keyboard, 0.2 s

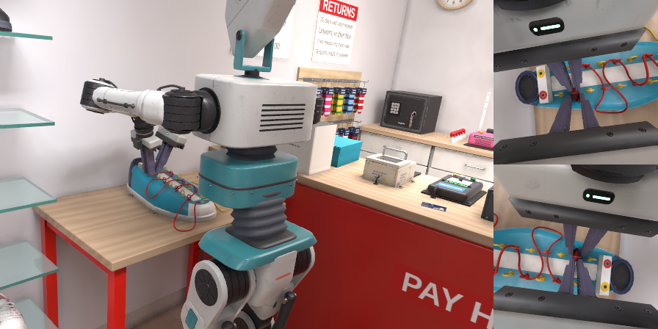R -310 477 1538, -32 94 -13, -74 -16 65, 7. L -334 479 1510, 7 95 30, 73 16 -66, 20. Base. Camera 1357, 3 26 96, 100 -10 0

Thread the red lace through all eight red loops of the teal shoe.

R> d2 w1 x7 L> r2
